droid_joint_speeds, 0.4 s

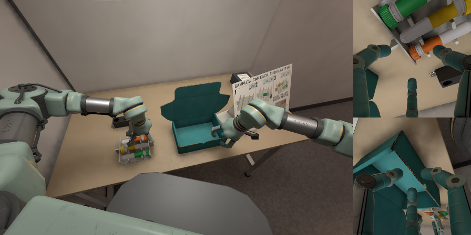R joints 73 40 -90 113 -136 80 88, 481 -116 110, 18 25 -95, -80 60 0, 35, tips 0 -25 147, 22 13 147, -22 13 147. L joints 76 49 -101 119 -146 93 162, 443 244 81, 16 7 -98, -42 91 0, 76, tips 0 45 146, 40 -23 147, -40 -23 146. Torso joints 434. Base. Camera 103 15 665, 63 12 -77, 19 -98 0

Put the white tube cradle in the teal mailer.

[-0.01, -0.01, 0.00, -0.02, -0.01, -0.01, 0.00, 0.75, 0.000, 0.000, 0.000, 0.000, 0.000, 0.000, 0.000, 0.000, 0.000, -0.04, -0.01, 0.00, -0.03, -0.02, -0.03, 0.01, 0.46, 0.000, 0.000, 0.000, 0.000, 0.000, 0.000, 0.000, 0.000, 0.000, 0.000, 0.000, 0.000, 0.000]
